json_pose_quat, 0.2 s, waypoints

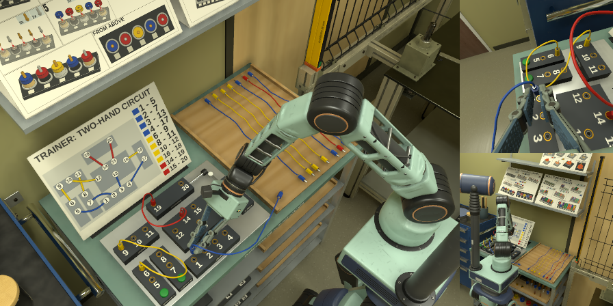R 398 379 112, 0 70 -71, 100 -1 0, 13. Base. Camera -26 697 1208, 42 -44 -80, -71 -71 1
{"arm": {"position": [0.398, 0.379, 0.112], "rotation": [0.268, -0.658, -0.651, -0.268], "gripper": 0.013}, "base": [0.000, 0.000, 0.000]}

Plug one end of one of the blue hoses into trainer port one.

{"arm": {"position": [0.397, 0.379, 0.098], "rotation": [0.265, -0.658, -0.652, -0.268], "gripper": 0.000}}
